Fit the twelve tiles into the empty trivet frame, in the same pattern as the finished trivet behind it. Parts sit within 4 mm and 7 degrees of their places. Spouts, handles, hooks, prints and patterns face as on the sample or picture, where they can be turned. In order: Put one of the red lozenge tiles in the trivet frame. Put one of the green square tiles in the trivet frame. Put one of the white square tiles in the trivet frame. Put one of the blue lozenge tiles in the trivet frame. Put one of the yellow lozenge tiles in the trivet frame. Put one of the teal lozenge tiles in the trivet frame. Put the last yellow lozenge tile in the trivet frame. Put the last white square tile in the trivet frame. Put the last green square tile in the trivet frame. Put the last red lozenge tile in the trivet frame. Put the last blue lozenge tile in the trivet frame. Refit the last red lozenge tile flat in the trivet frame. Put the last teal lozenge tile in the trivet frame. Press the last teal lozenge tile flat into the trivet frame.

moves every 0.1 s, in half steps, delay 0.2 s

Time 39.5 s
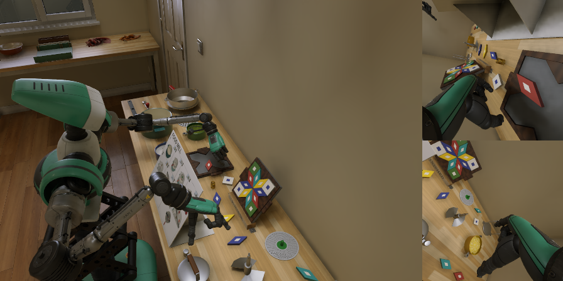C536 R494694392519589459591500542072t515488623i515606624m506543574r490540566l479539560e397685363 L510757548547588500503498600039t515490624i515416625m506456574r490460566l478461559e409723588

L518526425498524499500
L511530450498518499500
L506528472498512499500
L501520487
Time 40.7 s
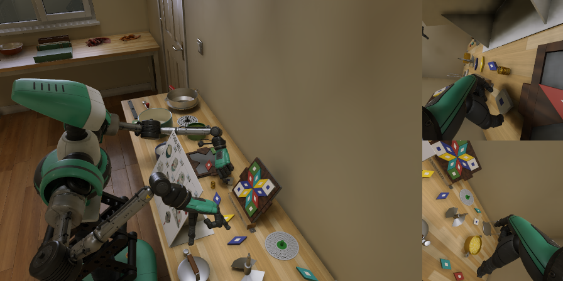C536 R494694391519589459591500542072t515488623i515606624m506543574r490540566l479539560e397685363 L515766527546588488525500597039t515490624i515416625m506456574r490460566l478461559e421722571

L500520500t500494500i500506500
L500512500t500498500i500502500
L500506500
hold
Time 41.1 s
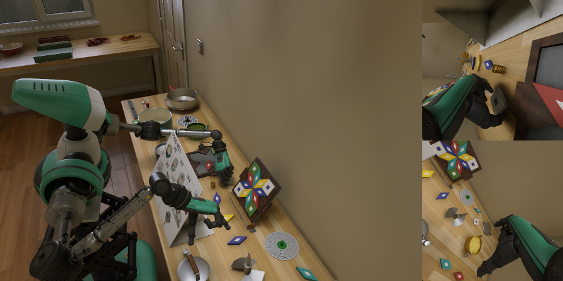C536 R494694391519589459591500542072t515488623i515606624m506543574r490540566l479539560e397685363 L515770527546588488525500597034t515487624i515419625m506456574r490460566l478461559e421723569

hold
Lt500498500i500503500
Lt500493500i500505500
Lt500491500i500505500
Lt500496500i500505500
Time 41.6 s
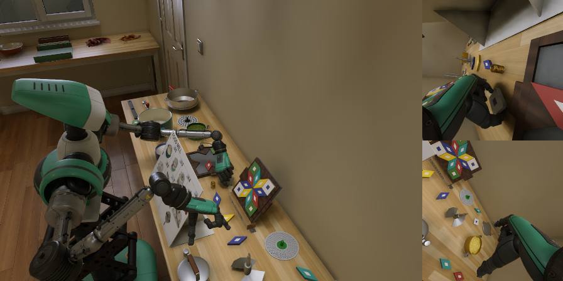C536 R494694391519589459591500542072t515488623i515606624m506543574r490540566l479539560e397685363 L515771527546588488525500597034t515487624i515420625m506456574r490460566l478461559e421724569

Lt500499500i500503500
Lt501494499i501509499m500500498r500499498l501500499
Lt501488498i501513498m501500497r500500497l501500497
Lt501486498i501514498m501500497r500500497
L500498500t501485498i502515498m500500497r500500497l501500497
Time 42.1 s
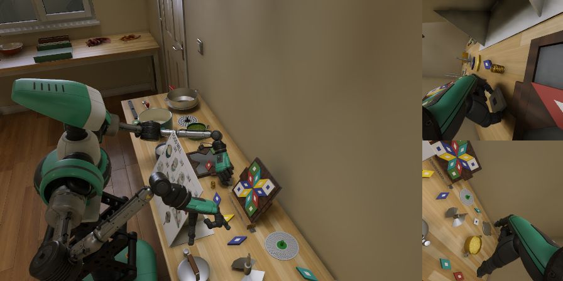C536 R494694391519589459591500542072t515488623i515606624m506543574r490540566l479539560e397685363 L515771527546588488525500597028t515483624i515423625m506456573r490460565l479461559e421724569

L500490500i502515498m500500497r500500497
L498482499m500500497r500500497l500500498
L498472499m500500497r500500497l500500498
L499468502500498500500
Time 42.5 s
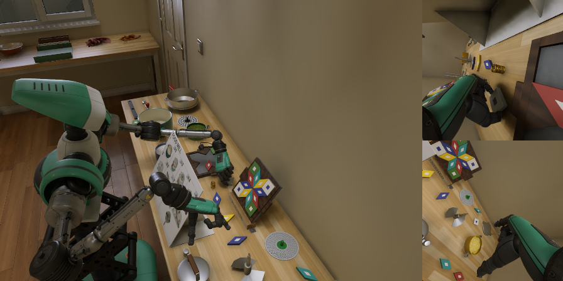C536 R494694391519589459591500542072t515488623i515606624m506543574r490540566l479539560e397685363 L515770527546588488525500597028t515483624i516424625m506456569r490460561l479461555e421723569

L499464506499492502500m500500497r500499498l500499498
L496466514497484501500
L493468530497478501500m500500497r500499498l500499498
L492472547496472500500
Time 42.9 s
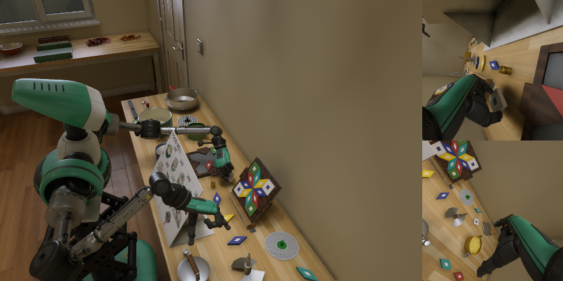C536 R494694391519589459591500542072t515488623i515606624m506543574r490540566l479539560e397685363 L515763528545588489522501598028t515483625i516424625m506456565r490460558l479460553e421722571

L493476560494466499500e464506552
L489486569494464499500m500499499r499499499l500499499
L489494574496464500500
L488502571496464500500
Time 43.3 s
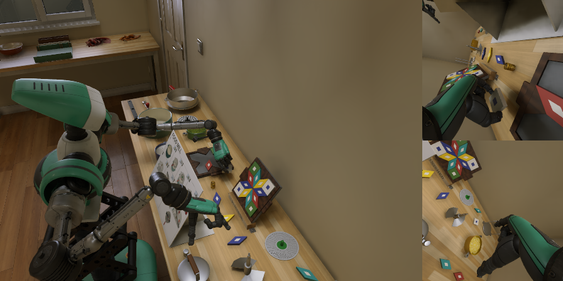C536 R494694391519589459591500542072t515488623i515606624m506543574r490540566l479539560e396685363 L514758538547588496501504600028t515483625i516424625m506456563r490459557l478459551e415724580

L492508562496466500500r500498500
L492516551496472500500
L496520533496478498500
L497520521498484499500
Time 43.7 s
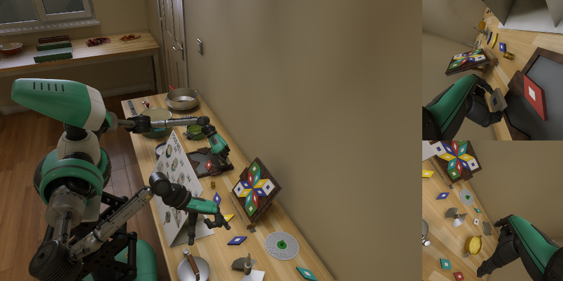C536 R494694392519589459591500542072t515488623i515606624m506543574r490540566l479539560e396684363 L512759552547588505476507597028t515483625i516424625m506455562r490457556l478458551e406726589

hold
L499504502
hold
hold
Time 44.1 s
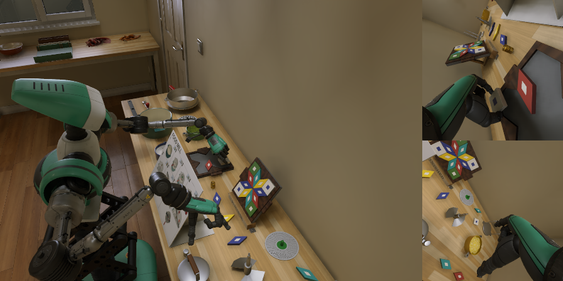C536 R494694391519589459591500542072t515488623i515606624m506543574r490540566l479539560e396684363 L511762556547588508467509594028t515483625i516424625m506455562r490457556l478458551e402728591

L497504501501498498500
L496510500500496496500
L496518500
L499518502
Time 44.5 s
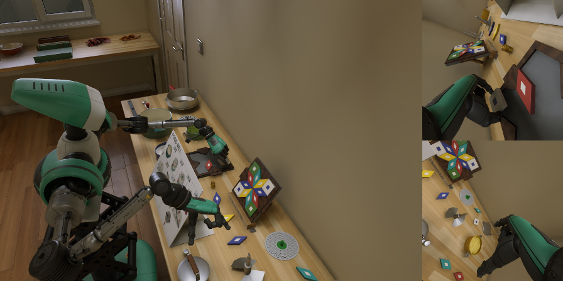C536 R494694391519589459591500542072t515488623i515606624m506543574r490540566l479539560e396684363 L511763556547588508467509594028t515483625i516424625m506455562r490457556l478458551e402728591

L500516500
L501510498
L503506499
L504502500t501489498i501511498
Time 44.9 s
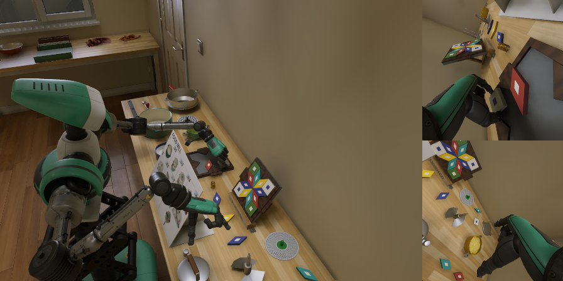C536 R494694392519589459591500542072t515488623i515606624m506543574r490540566l479539560e396684363 L511767556548587508466510594028t515483625i516424625m506455562r490457556l478458551e400730591

L503500499t500496500i500504500
Lt500501500i500499500
Lt500501500i500499500
Lt500502500i500498500
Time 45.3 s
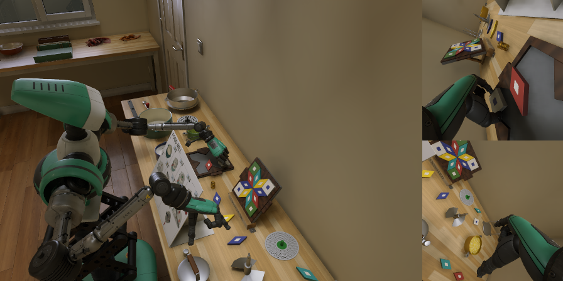C536 R494694391519589459591500542072t515488623i515606624m506543574r490540566l479539560e396684363 L511767556548587509466510594029t515483625i515423626m506455562r490457556l478458551e401730590

L500500500t500503500i500498500
Lt500505500i500496500
Lt500505500i500497500
Lt500505500i500499500
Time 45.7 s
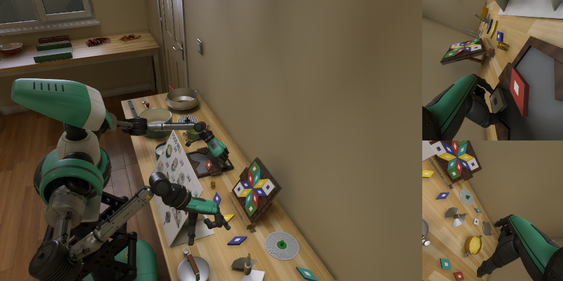C536 R494694391519589459591500542072t515488623i515606624m506543574r490540566l479539560e396684363 L511767556548587509466510594032t515485625i515420626m506455562r490457556l478458551e401730590

Lt501504500
hold
L500492500
L500482500
L500470500t501500500m500501502r500501502l500501501
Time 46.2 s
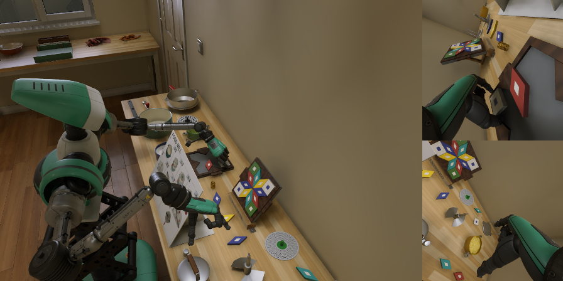C536 R494694391519589459591500542072t515488623i515606624m506543574r490540566l479539560e396684363 L511767556548587509466510594038t514490624i515418626m506455562r490457556l478458551e401730590

L499466502t500497500i500503500m500502512r500503510l501503509
L496466514502500501500t500491500i500508500l501502509
L493472530t500488500i500512500m500500508
L490478551503498503500t500489500i500512500
